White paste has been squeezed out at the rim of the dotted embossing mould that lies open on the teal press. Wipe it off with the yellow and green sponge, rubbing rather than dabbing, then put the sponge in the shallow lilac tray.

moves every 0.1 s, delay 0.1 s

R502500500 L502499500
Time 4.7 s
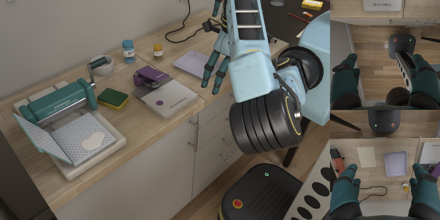C544 R556605487500600500426500433112t519434631i519566631m481566631r481434631e633551495 L540612400501600500574499567112t519566631i519434631m481434631r481566631e540582328

L501500500500499500500
L499500501501496500500
R501499500 L495500502502490501500e498504499
L490500503504482501500e497507499
L484500505505473501500e492511499
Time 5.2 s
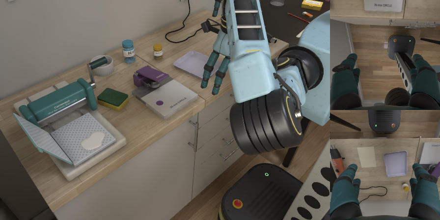C544 R556605487500600500426500433112t519434631i519566631m481566631r481434631e633551495 L539612400501600501572499570112t519566631i519434631m481434631r481566631e541582328

L478501506507465501500e492513499
L473503508508457500500e491515499
L468504509510449500500e490518500
L464506510511442499500e488520501
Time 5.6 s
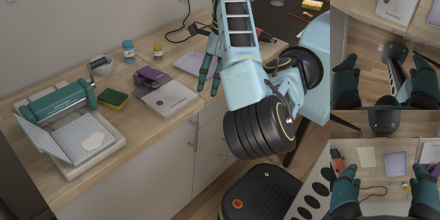C544 R556605487500600500426500433112t519434631i519566631m481566631r481434631e633551495 L531613403499600509538493592112t519566631i519434631m481434631r481566631e538587328

L460507510512435498500e487521502
L456510511512431496500e484522504
L454512512513427494500e483522506
L452515513513424493500e482522507
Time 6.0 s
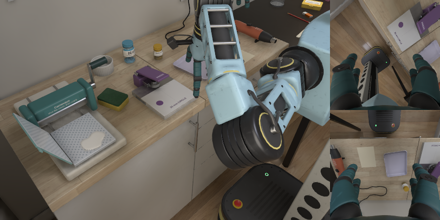C544 R556605487500600500426500433112t519434631i519566631m481566631r481434631e633550495 L518615406493598518471481594112t519566631i519434631m481434631r481566631e533594329

L451517514513422493500e480521510
L451519514513422493500e481519510
L452520514514423494500e481516513
L453521514514425495500e481515513
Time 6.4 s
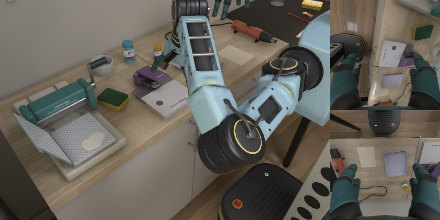C544 R556605487500600500426500433112t519434631i519566631m481566631r481434631e633551495 L504620411487597522415477547112t519566631i519434631m481434631r481566631e529599331

L455521514515427496500e482513514
L458520513515430497500e482510515
L461519512515435499500e483507515
L464517511514440501500e485505513
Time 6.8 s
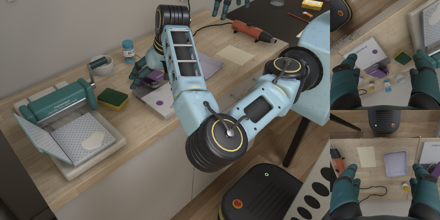C544 R556605487500600500426500433112t519434631i519566631m481566631r481434631e633551495 L488628416474594520410484460112t519566631i519434631m481434631r481566631e522604337

L468514510514446502500e487503512
L472512508513453503500e489502511
L476509506512459504500e491502510
L480508505510466504500e492501508
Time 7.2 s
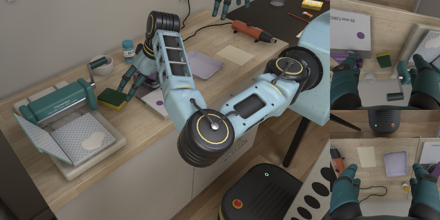C544 R556605487500600500426500433112t519434631i519566631m481566631r481434631e633551495 L478632418464592516442491419112t519566631i519434631m481434631r481566631e519604340

L485506504509474504500e494501506
L490503503506482503500
L495501501504489502500
L498500501
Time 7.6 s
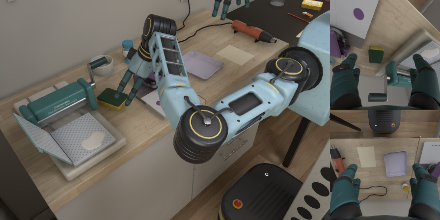C544 R556605487500600500426500433112t519434631i519566631m481566631r481434631e633551495 L472635420457589512471499404112t519566631i519434631m481434631r481566631e517605342

hold
hold
hold
hold
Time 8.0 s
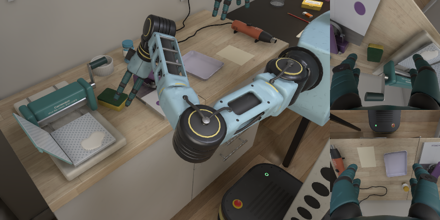C544 R556605487500600500426500433112t519434631i519566631m481566631r481434631e633551495 L471635420456589511476500403112t519566631i519434631m481434631r481566631e516605342

hold
L502498499
L503498499
hold
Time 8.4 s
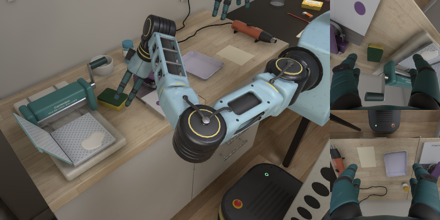C544 R556605487500600500426500433112t519434631i519566631m481566631r481434631e633551495 L471635420456589511475500403112t519566631i519434631m481434631r481566631e516605342

hold
hold
L497505506t500495500i500505500m500505500r500495500
L491512511t500488500i500512500m500512500r500488500
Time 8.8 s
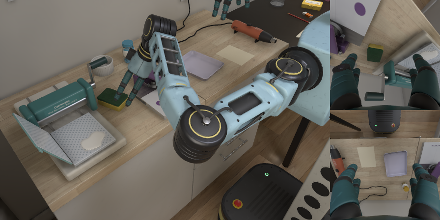C544 R556605487500600500426500433112t519434631i519566631m481566631r481434631e633551495 L472635420455589511475500403112t519566631i519434631m481434631r481566631e517605342

L485521518t500488500i500512500m500512500r500488500
L480527523t500497500i500506501m500506501r500494501
L477533527t500487502i500520502m500520502r500480502
L475535529t500496501i500505501m500505501r500495501
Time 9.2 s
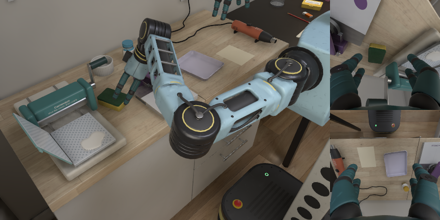C544 R556605487500600500426500433112t519434631i519566631m481566631r481434631e633551495 L467641425456589511476500403093t519555631i519446632m481446632r481554632e512605348

L474537527t500487500i500518500m500518500r500482500
L475538523t500505498i500493498m500493498r500507498
L479535517
L483531512
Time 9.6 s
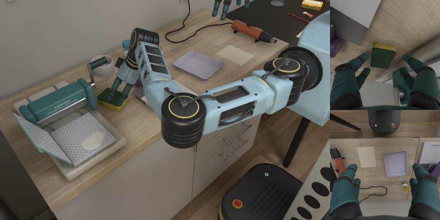C544 R556605487500600500426500433112t519434631i519566631m481566631r481434631e633551495 L458653434456589511476500403077t519548632i519455632m481455633r481545633e508607356

L488523507
L492516504
L496509502
L499504501500500501500
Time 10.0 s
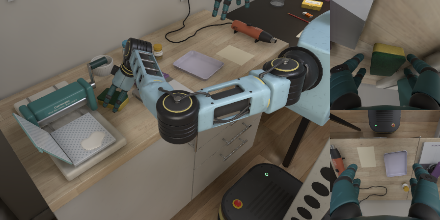C544 R556605487500600500426500433112t519434631i519566631m481566631r481434631e633551495 L454660436456589511476500403089t519553631i519448631m481448631r481552631e507609359

hold
hold
L501499500
hold
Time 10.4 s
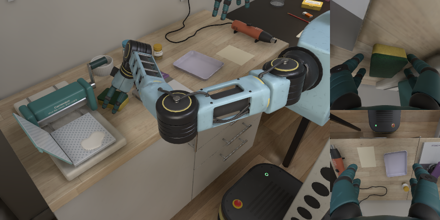C544 R556605487500600500426500433112t519434631i519566631m481566631r481434631e633551495 L454661436455589511476500403089t519553631i519448631m481448631r481552631e507609359

Lt500493500i500505500m500505500r500495500
Lt500487500i500512500m500511500r500489500
Lt500487500m500511500r500489500
Lt500488500i500511500m500511500r500489500
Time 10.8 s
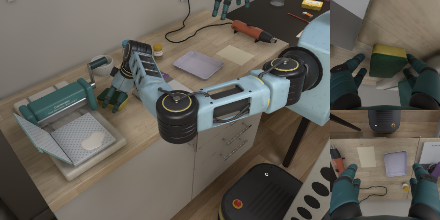C544 R556605487500600500426500433112t519434631i519566631m481566631r481434631e633551495 L454661436455589511476500403074t519544631i519454631m481454631r481546631e507609359

Lt500489500i500511500m500511500r500489500
Lt500495500i500510500m500512500r500489500
Lt500495500i500505500m500505500r500495500
Lt500495500i500505500m500505500r500495500
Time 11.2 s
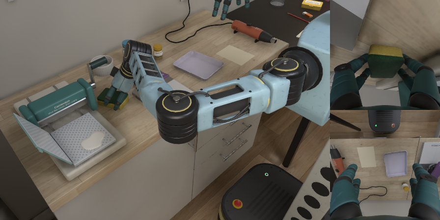C544 R556605487500600500426500433112t519434631i519566631m481566631r481434631e633551495 L454661436455589511476500403057t519536631i519463631m481462631r481536631e507609359

Lm500505500
hold
Lt500499500i500505500
hold
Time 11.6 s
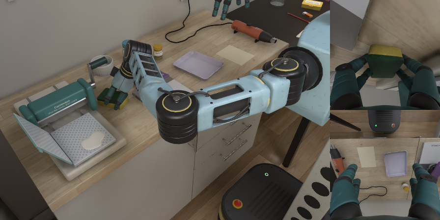C544 R556605487500600500426500433112t519434631i519566631m481566631r481434631e633551495 L454661436455589511476500403053t519534631i519464632m481464632r481533632e507609359

Lt500498499i500503499m500503499r500497499
Lt500493499i500508498m500508498r500491498
Lt500490498i500513497m500513497r500487497
Lm500513498
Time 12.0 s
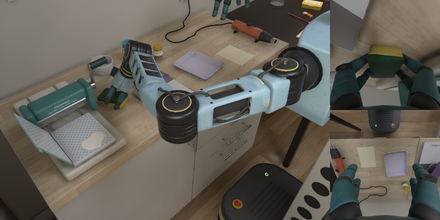C544 R556605487500600500426500433112t519434631i519566631m481566631r481434631e633551495 L454661436455589511476500403052t519534631i519466631m481465631r481531631e507609359

L502498500t500491499i500512498m500512498r500489498
L506491499m500510499
L510482497t500495500i500507500m500506500r500494500
L516471492500499500500i500505500m500505500r500497500
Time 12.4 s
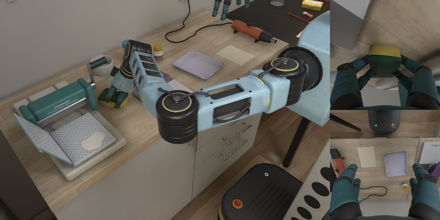C544 R556605487500600500426500433112t519434631i519566631m481566631r481434631e633551495 L454661436455589511476500403042t519529630i519471630m481471630r481525630e507609359

L520464484500498500500t500497500i500504500m500503500r500498500
L521462471500496500500t500497500i500503500m500503500r500499500
L521464459500495500500t500498500m500502500
L520468452500494500500i500503500r500499500
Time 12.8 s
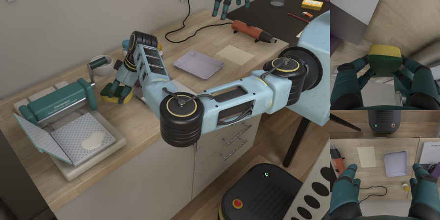C544 R556605487500600500426500433112t519434631i519566631m481566631r481434631e633551495 L459651432455589511477500403044t519530631i519469631m481469631r481526631e509607354

L518472452500493500500
L515477458i500503500m500503500
L512482467499495499500i500503499m500503499r500498500
L508488478
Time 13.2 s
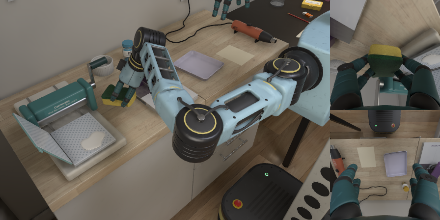C544 R556605487500600500426500433112t519434631i519566631m481566631r481434631e633551495 L464642418454588509483501401047t519531631i519468632m481467632r481528631e516605342

Lt500498500
L503496495
Lm500504500
hold
